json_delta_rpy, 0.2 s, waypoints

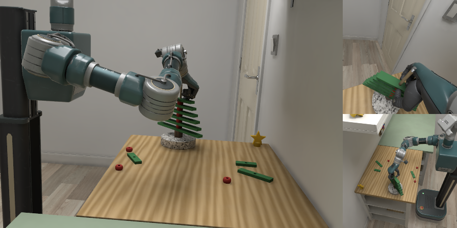R 438 224 176, -18 19 -97, 72 70 0, 15, tips 18 25 107, 18 66 108, 6 44 67, -10 41 59, -22 41 54. Base. Camera 470 -1115 409, -5 98 -21, 100 6 5

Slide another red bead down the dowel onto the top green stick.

{"arm": {"position": {"x": -0.1, "y": 0.1, "z": -0.2}, "grip": 0.23, "thumb": {"thumb_x": -1.0, "thumb_y": -4.0, "thumb_z": 0.0}, "index": {"index_x": -1.0, "index_y": 6.2, "index_z": -0.5}, "middle": {"middle_x": 0.0, "middle_y": -1.0, "middle_z": 4.0}, "ring": {"ring_x": 0.0, "ring_y": 0.0, "ring_z": 2.0}, "little": {"little_x": 0.0, "little_y": -1.0, "little_z": 2.0}}, "base": {"forward": 0.2, "left": 0.1, "turn_left": 0.0}}
